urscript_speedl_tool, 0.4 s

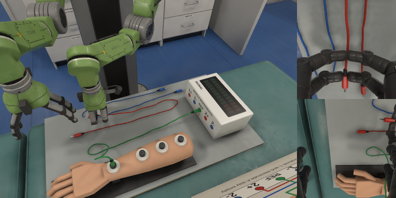R -290 452 300, 0 100 0, 93 0 37, 126, tips 18 -74 147, 18 74 147, -18 74 147, -18 -74 147. L -175 571 402, 0 100 0, 23 0 -97, 0, tips 19 6 131, 18 -6 130, -18 -12 129, -18 9 129. Base. Camera 612, 0 76 65, 100 0 0

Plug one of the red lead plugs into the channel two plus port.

speedl(in_tool([0.000, 0.000, 0.000, 0.00, 0.00, 0.00]), a=5) # right
rq_move(0) # right
set_thumb([0.000, 0.000, 0.000]) # right
set_index([0.000, 0.000, 0.000]) # right
set_middle([0.000, 0.000, 0.000]) # right
set_ring([0.000, 0.000, 0.000]) # right
speedl(in_tool([0.000, 0.000, -0.036, 0.00, 0.00, -0.22]), a=5) # left
rq_move(255) # left
set_thumb([0.000, 0.000, 0.000]) # left
set_index([0.000, 0.000, 0.000]) # left
set_middle([0.000, 0.000, 0.000]) # left
set_ring([0.000, 0.000, 0.000]) # left
set_base([0.000, 0.000, 0.000])
